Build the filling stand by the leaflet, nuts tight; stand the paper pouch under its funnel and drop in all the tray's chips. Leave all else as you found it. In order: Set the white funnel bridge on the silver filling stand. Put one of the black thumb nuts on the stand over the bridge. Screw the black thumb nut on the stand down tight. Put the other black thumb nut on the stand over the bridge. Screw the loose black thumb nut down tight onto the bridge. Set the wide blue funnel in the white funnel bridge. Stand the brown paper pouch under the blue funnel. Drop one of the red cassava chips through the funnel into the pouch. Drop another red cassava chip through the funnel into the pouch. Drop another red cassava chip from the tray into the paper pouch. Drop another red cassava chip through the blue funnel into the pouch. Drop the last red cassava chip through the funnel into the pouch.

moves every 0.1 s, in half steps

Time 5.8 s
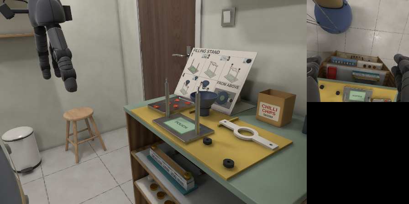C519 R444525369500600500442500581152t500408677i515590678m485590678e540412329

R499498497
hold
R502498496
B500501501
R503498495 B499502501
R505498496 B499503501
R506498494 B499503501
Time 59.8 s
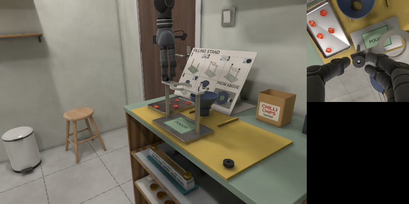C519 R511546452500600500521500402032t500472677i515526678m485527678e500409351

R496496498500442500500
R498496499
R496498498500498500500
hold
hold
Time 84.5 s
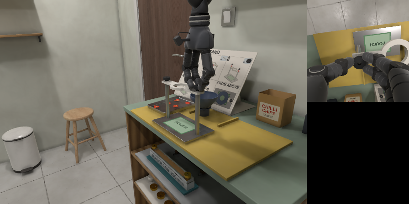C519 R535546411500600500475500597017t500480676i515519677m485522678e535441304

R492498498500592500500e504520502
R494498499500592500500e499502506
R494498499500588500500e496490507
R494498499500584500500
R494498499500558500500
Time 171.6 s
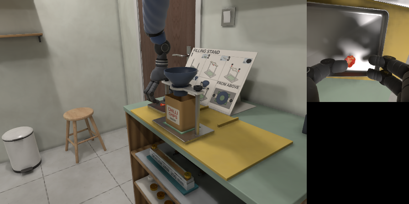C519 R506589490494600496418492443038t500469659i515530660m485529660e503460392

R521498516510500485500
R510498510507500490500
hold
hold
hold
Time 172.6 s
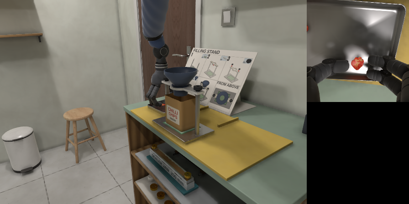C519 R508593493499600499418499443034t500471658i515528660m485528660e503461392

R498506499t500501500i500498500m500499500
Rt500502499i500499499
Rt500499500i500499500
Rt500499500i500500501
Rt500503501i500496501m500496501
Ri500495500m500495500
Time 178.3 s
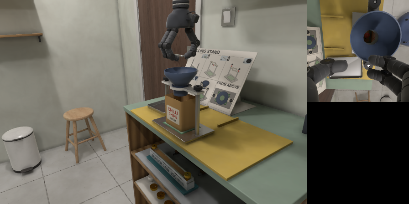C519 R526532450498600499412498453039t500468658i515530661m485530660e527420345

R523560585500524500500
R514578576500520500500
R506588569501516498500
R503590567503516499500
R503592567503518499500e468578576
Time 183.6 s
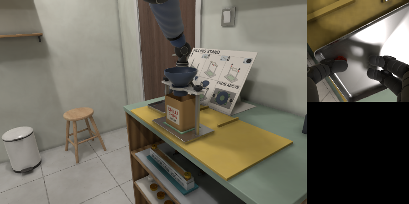C519 R532593494496600499400496492039t500468658i515530661m485530660e501471394

R496502498501502494500t500501500
R496504498501500494500
hold
Rt500500501
hold
R491500495
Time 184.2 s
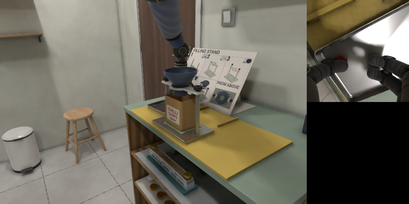C519 R532594494500600500400500492038t500470658i515530661m485530660e501470394

R483500489
R477500483t500499502
R476500481
R475500482
R475500482
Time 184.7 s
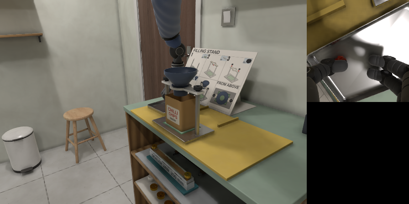C519 R527593491500600500400500492039t500469659i515530661m485530660e506468390

R477502483
R477502483
R481502485
hold
hold
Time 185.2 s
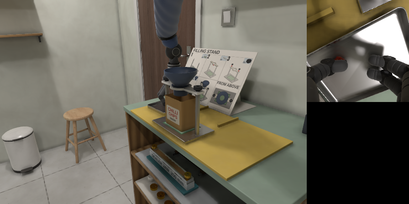C519 R523593488500600500400500492038t500469659i515530661m485530660e509466387

Rt500501500
hold
hold
hold
hold
Rt500499501
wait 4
R512482499
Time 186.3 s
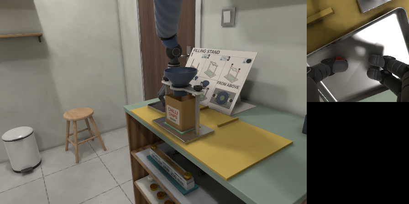C519 R523593488500600500400500492038t500469659i515530661m485530660e509466387

R527470501
R539474503t500499500
R544486503t500500499
R529492502
hold
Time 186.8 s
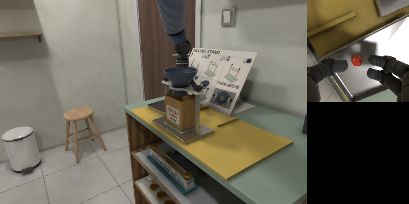C519 R533589489499600500400499492038t500469659i515530661m485530660e508466388

hold
hold
R498508499i500499499
R500520500t500502499i500498499m500498499
R500524500t500503500i500498500m500497500
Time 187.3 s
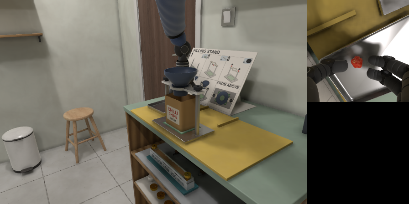C519 R533592489499600499400499492036t500470658i515528660m485529660e507467389

R500516500t500502500i500499500m500498500
R499506497t500502500i500498500m500498500
Rt500499500i500499500
Rt500501499i500498499m500498499
Rt500500501i500500501m500499500
Rt500503500i500496500m500496500
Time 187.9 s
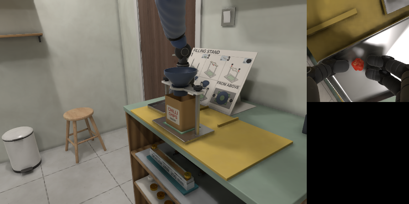C519 R533594489499600500400499492032t500472658i515526660m485526660e507469389

Rt500504500i500495500m500495500
Rt500504500i500495500m500495500
Rt500503500i500495500m500495500
Rt500503500i500495500m500495500
Rt500503500i500495500m500495500
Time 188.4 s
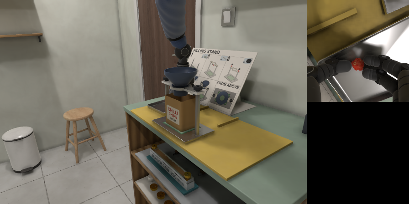C519 R533594489499600500400499492020t500477658i515520660m485519660e507469389

Rt500504500i500495500m500495500
Rt500504500i500495500m500495500
Rt500500499i500499500m500500499
Rt500501498i500498498m500498498
R496496498
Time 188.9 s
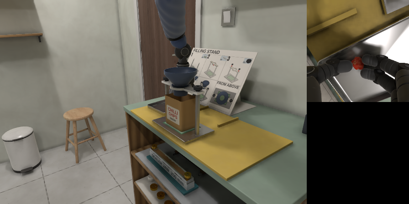C519 R533594489499600500400499492016t500478658i515517661m485516660e507469389

R496476495t500503499i500497498
R495452488i500497499m500498500
R494424469
R490408451498502499500
R488398442e537430447
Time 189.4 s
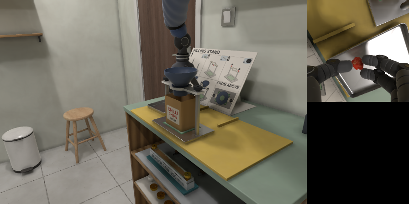C519 R532580483500600500400500493016t500478659i515517660m485516660e514458380

R486396438e536428442
R487396436e533432438
R487396436
R485396435
R486396433
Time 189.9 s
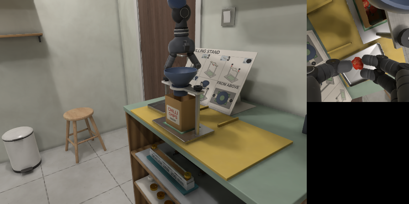C519 R529552467501600500400501493016t500478659i515517660m485516660e525438360

R486402429
R484408424e518444432
R481428413e512430427
R480448406e505422423
R480480410498500504500e509450428
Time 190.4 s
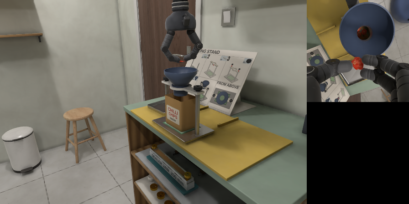C519 R525532445501600500400501493016t500478659i515517660m485516660e530420339

R482508420
R490528442
R494532465
R494520486
hold
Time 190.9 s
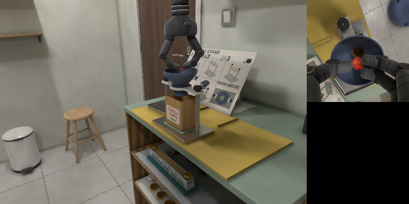C519 R523537431499600500400499493016t500478659i515517660m485516660e534420328

R494496499
hold
Ri500498499
Rt500501500i500499500m500499500
R498498499t500499500i500501500m500501500
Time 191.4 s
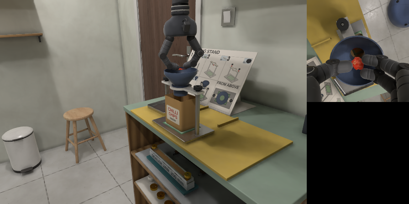C519 R523537431499600499400499493016t500478659i515517660m485516660e534420328

Rt500497500i500502500m500502500
Rt500496500i500504500m500504500
Rt500491501i500511500m500512500
Rt500490501i500513500m500514500
Rt500493501
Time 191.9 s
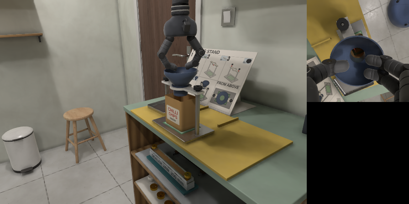C519 R523537431499600499400499493034t500469659i515526661m485526660e534420328

Rt500497500
Rt500500499
R496494500
R496480500
R498464499
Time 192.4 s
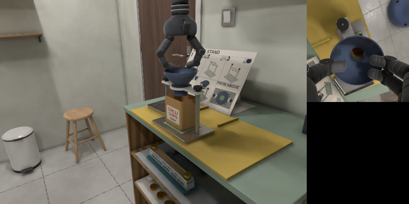C519 R523536431499600499400499493042t500467659i515531661m485531660e534420327

R498452499
R496450498
R496466500
hold
hold
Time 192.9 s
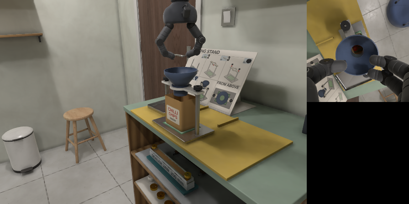C519 R523527431499600500400499493042t500467659i515531661m485532660e533416326

hold
R494474515t500497500i500503500m500503500e488486518
R494452533t500494507i500512513m500512513
R492438545t500484517i500518517m500518517e468464542
R492438548t500478516i500524514m500524514e456448544
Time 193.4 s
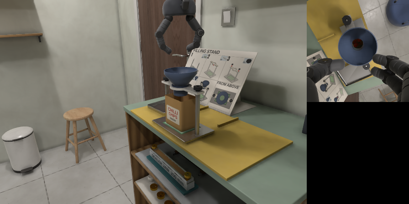C519 R522520437499600499400499493062t500459667i515543672m485544672e528410331

R492438545t500474510i500517505m500517505e457452543
R494446537t500482503i500515502m500515502
R497456530i500509500
R497466523
R496480512
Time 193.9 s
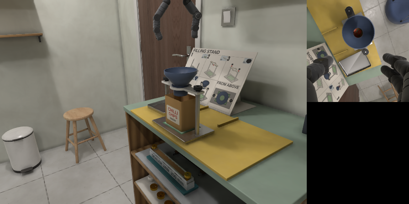C519 R522507447499600499400499493109t500433677i515565678m485565678e520401339

hold
R496496500
hold
hold
hold
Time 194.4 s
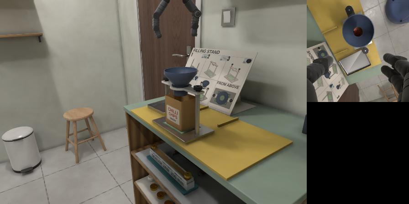C519 R522506448499600499400499493110t500433677i515566678m485565679e519401340

hold
hold
hold
hold
hold
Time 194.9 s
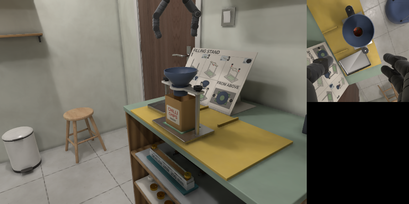C519 R522506448499600499400499493110t500433677i515566678m485565679e519401340

done
